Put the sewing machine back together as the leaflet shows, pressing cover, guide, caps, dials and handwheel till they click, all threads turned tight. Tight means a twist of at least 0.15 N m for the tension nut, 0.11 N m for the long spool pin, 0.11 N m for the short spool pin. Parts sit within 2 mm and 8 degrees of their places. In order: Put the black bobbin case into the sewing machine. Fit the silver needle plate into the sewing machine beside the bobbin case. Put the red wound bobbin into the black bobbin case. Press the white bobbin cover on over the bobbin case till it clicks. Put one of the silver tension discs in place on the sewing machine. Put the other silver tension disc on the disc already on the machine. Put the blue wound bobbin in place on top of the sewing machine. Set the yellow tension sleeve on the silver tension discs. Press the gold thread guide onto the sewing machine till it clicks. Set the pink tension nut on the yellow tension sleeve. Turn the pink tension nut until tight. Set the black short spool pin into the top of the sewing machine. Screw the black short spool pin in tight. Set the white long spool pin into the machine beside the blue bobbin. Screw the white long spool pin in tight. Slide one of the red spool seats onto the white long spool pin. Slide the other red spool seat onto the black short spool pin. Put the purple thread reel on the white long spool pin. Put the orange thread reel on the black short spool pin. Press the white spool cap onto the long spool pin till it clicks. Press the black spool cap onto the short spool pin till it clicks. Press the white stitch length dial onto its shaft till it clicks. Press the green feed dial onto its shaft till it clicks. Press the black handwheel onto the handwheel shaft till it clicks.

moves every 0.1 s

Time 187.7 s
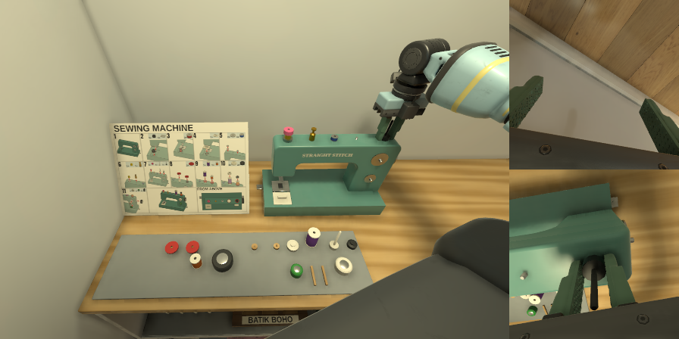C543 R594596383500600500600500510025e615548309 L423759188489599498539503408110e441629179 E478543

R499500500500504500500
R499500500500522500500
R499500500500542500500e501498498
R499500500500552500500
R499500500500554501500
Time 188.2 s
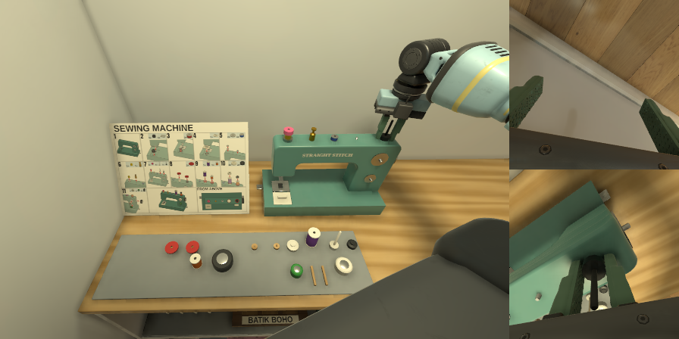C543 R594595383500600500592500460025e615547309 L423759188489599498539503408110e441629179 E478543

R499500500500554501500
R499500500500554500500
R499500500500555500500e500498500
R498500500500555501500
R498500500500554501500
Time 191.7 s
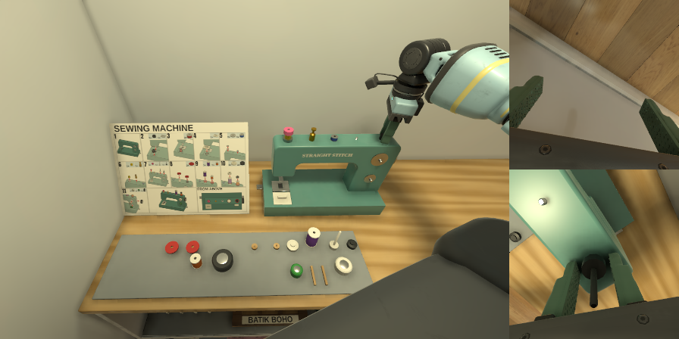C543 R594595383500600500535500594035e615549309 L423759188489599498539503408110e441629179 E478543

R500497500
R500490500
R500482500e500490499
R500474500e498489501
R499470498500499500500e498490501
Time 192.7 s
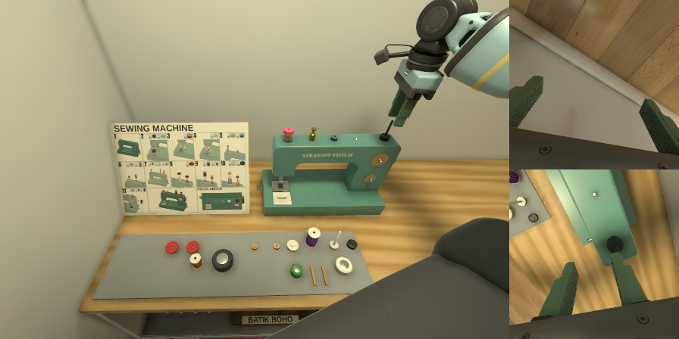C543 R589576374500600501512499599039e618543307 L423759188489599498539503408110e441629179 E478543

R483507470500473500500
R483516472499472500500
R483524475499471500500
R483530477499471500500
R483533477500470500500
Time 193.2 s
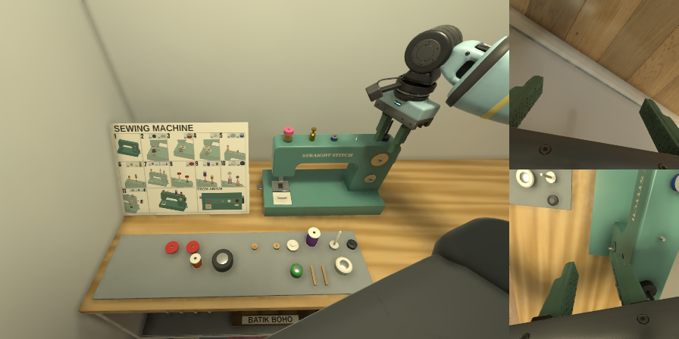C543 R580588360500600500460500592039e625546300 L423759188489599498539503408110e441629179 E478543

R483533477500470500500
R483533477500470500500
R484533478499471500500
R484533478499471500500
R483532478500470501500
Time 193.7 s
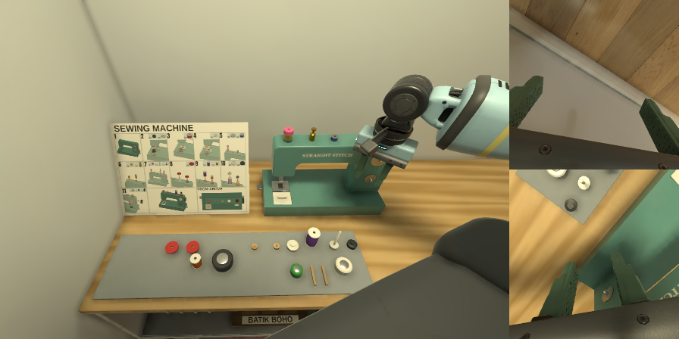C543 R571605348501600500418500557039e628550296 L423759188489599498539503408110e441629179 E478543

R483533477500470501500e502501498
R483533477500471500500e500503500
R484531479500472500500e498506502
R484531479500472500500
R485529481500477500500
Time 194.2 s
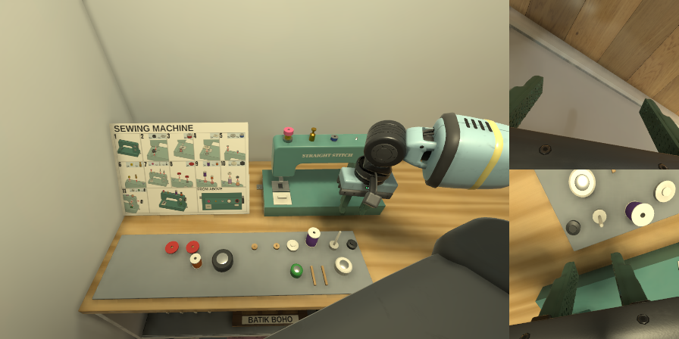C543 R562623336500600500400500507039e628553297 L423759188489599498539502408110e441629179 E478543

R487525483500485500500
R491518487500492500500
R494511492
R496506495
hold
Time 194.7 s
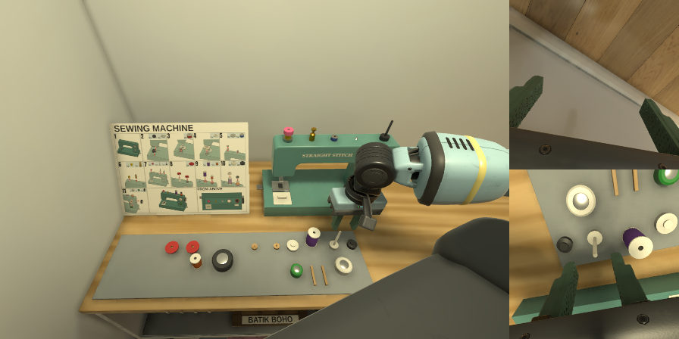C543 R559630331500600500400500496039e626555298 L423759188489599498539503408110e441629179 E478543

R500501500500500500500
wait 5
R500500501
hold
hold
hold
R500503499500497500500
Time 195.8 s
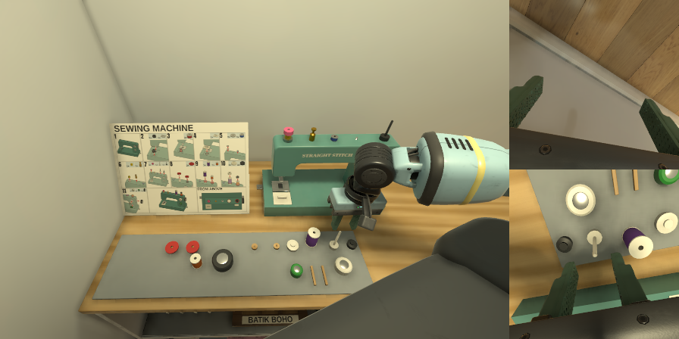C543 R559630331500600500400500496039e626556299 L423759188489599498539503408110e441629179 E478543

R499506499500495500500
R499511499500493500500
R499515500500493500500
R500521500
R500524500500498500500
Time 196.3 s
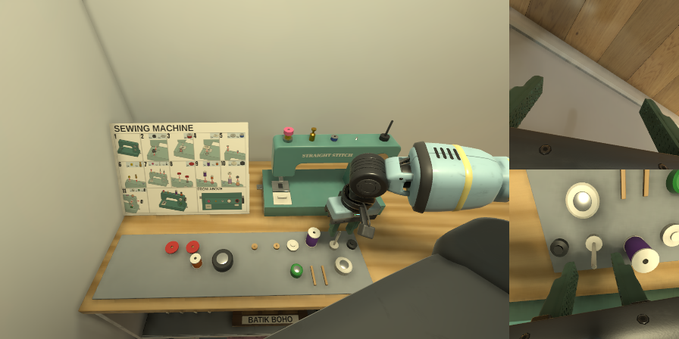C543 R558638331500600500401500486039e625558300 L423759188489599498539503408110e441629179 E478543

R500526500
R500526500500500501500
R500526500
R500525500e493506506
R500520500
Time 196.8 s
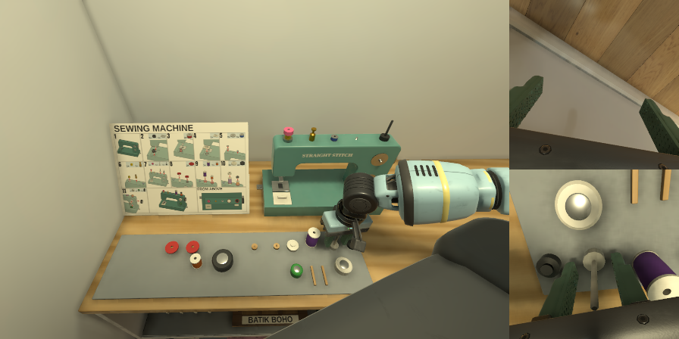C543 R558652330500600500401500485039e622562302 L423759188489599498539503408110e441629179 E478543

R499515501
R500510500
R500505500
R500502500
hold
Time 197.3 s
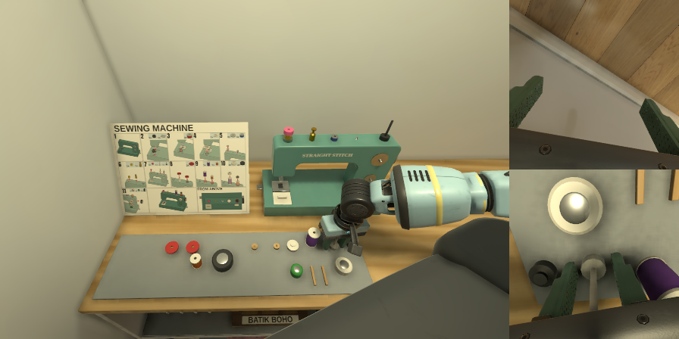C543 R558655331500600500401500486039e620564303 L423759188489599498539503408110e441629179 E478543

hold
R500500500500500500477
hold
hold
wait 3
R500496500
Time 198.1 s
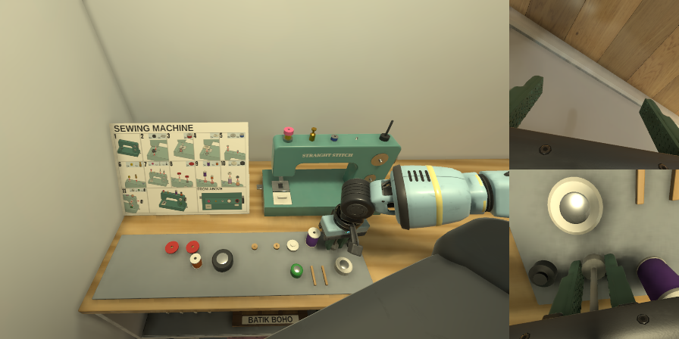C543 R558655331500600500401500485025e620564303 L423759188489599498539503408110e441629179 E478543

R500492500
R501485503
R503478508
R506468516
R508461523500499500500
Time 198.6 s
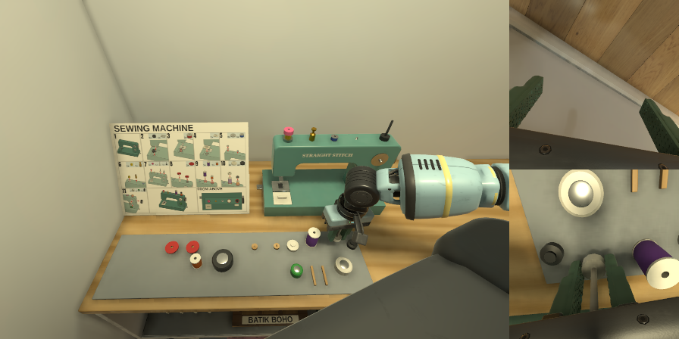C543 R559646334499600500401499485025e623560301 L423759188489599498539503408110e441629179 E478543

R510457527
R510456528500498499500
R510455529
R510455529500499500500
R510455529500499500500
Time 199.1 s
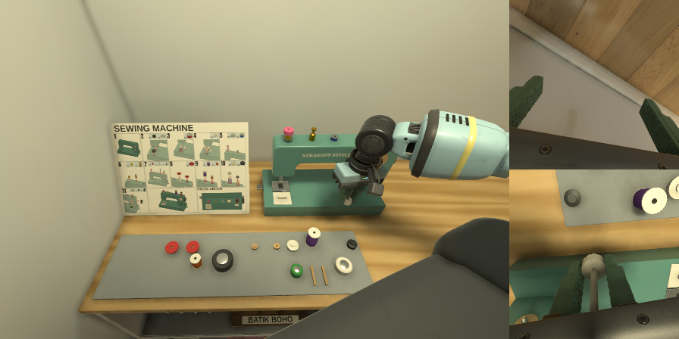C543 R565622349500600500401500483025e624554301 L423759188489599498539503408110e441629179 E478543

R510455529e494487508
R509455529500499500500
R509456529500498500500
R509458529
R510460529500499499500
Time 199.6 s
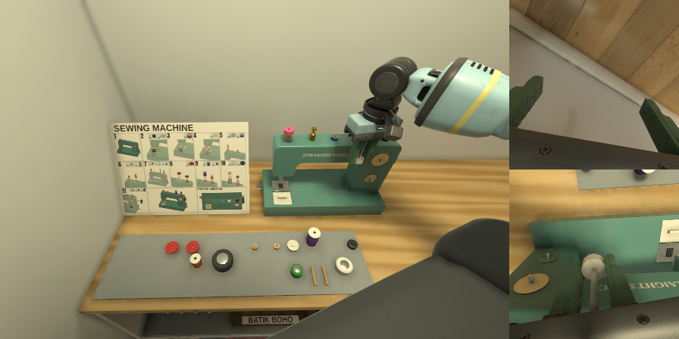C543 R570598365499600500402499481025e619548306 L423759188489599498539503408110e442629178 E478543

R509464530
R507468530500499500500
R506475527
R505483523
R504493516501499499500
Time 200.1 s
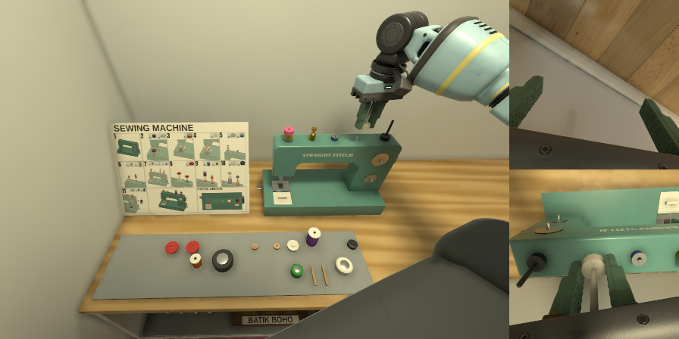C543 R574582379499600499402499479025e610543313 L423759188489599498539503408110e442629178 E478543

R502501510
R501506505
R500507502
hold
hold
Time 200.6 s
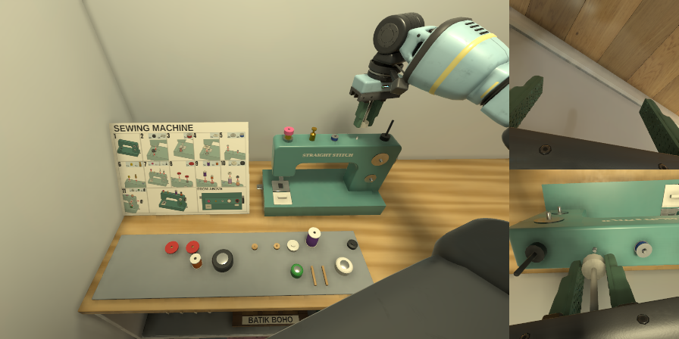C543 R574584382500600500402500478025e608544315 L423759188489599498539503408110e442629178 E478543

hold
R500504500
R500509500
R500515500500500501500e503502498
R499517500
